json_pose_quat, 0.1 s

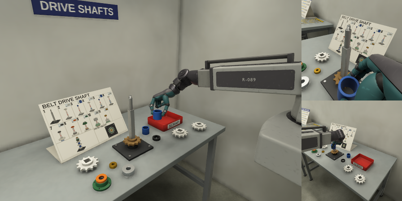R 603 198 203, -27 42 -87, 84 55 0, 38, tips 15 18 122, 24 71 123, 7 71 123, -8 29 64, -17 31 56. Base. Camera -82 680 560, 79 -51 -33, -55 -84 -1
{"arm": {"position": [0.603, 0.198, 0.203], "rotation": [0.227, -0.458, -0.851, -0.123], "gripper": 0.038, "thumb": [0.015, 0.018, 0.122], "index": [0.024, 0.071, 0.123], "middle": [0.007, 0.071, 0.123], "ring": [-0.008, 0.029, 0.064], "little": [-0.017, 0.031, 0.056]}, "base": [0.000, 0.000, 0.000]}

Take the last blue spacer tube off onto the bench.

{"arm": {"position": [0.587, 0.173, 0.145], "rotation": [0.225, -0.458, -0.851, -0.118], "gripper": 0.023, "thumb": [0.017, 0.041, 0.116], "index": [0.022, 0.061, 0.121], "middle": [0.006, 0.058, 0.119], "ring": [-0.008, 0.029, 0.063], "little": [-0.017, 0.031, 0.057]}}
